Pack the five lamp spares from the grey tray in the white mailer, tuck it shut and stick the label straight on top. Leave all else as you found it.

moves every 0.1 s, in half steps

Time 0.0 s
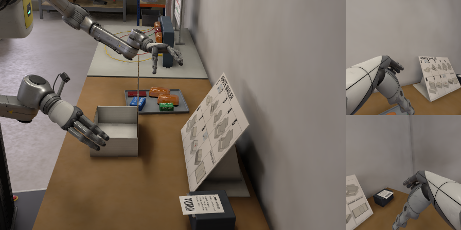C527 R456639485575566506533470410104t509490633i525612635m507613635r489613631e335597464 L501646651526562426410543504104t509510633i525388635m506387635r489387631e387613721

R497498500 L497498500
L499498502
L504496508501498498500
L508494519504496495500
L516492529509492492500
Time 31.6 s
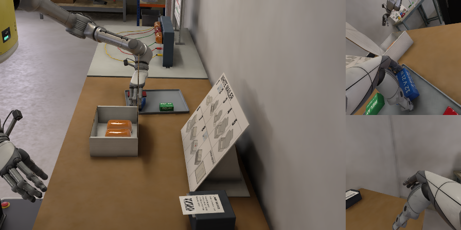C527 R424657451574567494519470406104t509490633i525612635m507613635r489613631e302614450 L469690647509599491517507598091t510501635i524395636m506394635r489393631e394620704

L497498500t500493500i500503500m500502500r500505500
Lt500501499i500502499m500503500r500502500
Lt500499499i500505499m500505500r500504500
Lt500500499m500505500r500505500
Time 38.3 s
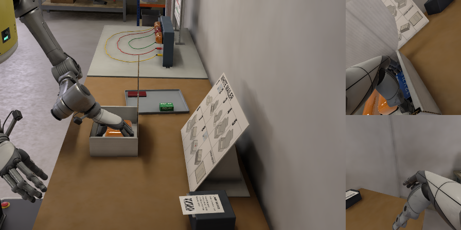C527 R424657451574567494519470406104t509490633i525612635m507613635r489613631e302614450 L457690553506599511400507493096t509506634i525393635m507393636r489392631e397650628

hold
hold
L497480500
L498456503
L496426505
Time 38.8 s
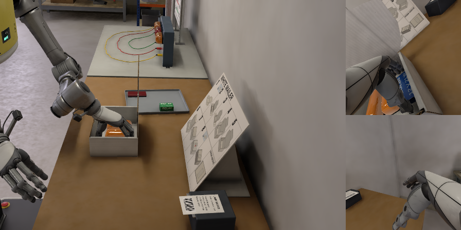C527 R424657451574567494519470406104t509490633i525612635m507613635r489613631e302614450 L457686553506599511400507493095t510505634i525393635m507393636r489392631e398649628

L496408512500502500500e524484501
L488412539500510500500e524488535
L482432571501518498500
L475462596501524498500
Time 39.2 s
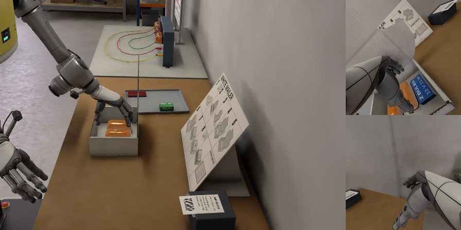C527 R424657451574566494519471406104t509490633i525612635m507613635r489613631e302614450 L455668561508599510400508500095t510505634i525393635m507393636r489392631e401648636

L471486608500526500500
L470496613500528500500e475496636
L472498611500528500500t500498500i500502500m500501500r500502500e472484641
L472498611500528500500t500499500i500501500m500499500r500504500e460476643
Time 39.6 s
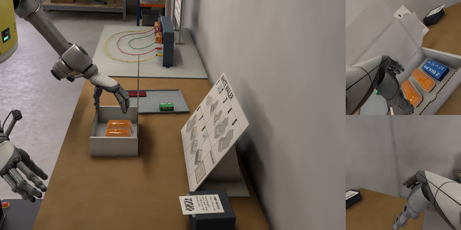C527 R424657451574566494519471406104t509490633i525612635m507613635r489613631e302614450 L449666584510599508402509520095t510504634i525394635m507393636r489393631e395647665

L469498612500528500500t500494501i500504501m500501500r500506500e449464642
L469498612500528500500t500499500i500501500r500501500e443450642
L470498613500528500500t501496500i500505500m500505500r500503500e436436639
L470498613500528500500m500507500r500505500e430422637
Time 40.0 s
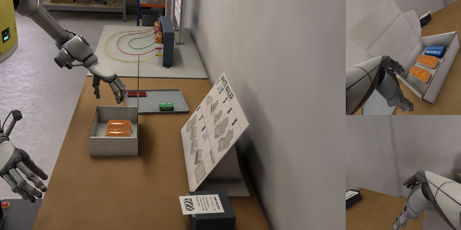C527 R424657451574566494519470406104t509490633i525612635m507613635r489613631e302614450 L443666604512599505408509538090t510501634i525396636m507394636r489397631e383637695

L472498611498526499500t501496500i500505500m500510500r500507500e426406629
L476498612497528500500t501494500i500504500m500511500r500505500e424388621
L483498610497530500500i500506500m500505500r500505500e431372606
L502500601498534499500t501493500i500507500m500505500r500505500e453368582
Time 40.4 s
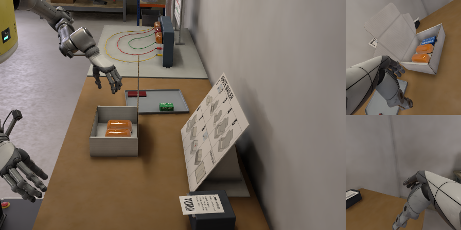C527 R424657451575566494519470406104t509490633i525612635m507613635r489613631e302614450 L438665628514599502418510557075t511495634i525403636m507406636r489404631e367614721

L522502591498536499500t501496500i500504500m500505500r500505500
L550504570497536500500t501496500i500504500r500505500
L575506546497536500500t501496500i500504500
L596506522498534499500t500498500i500501500
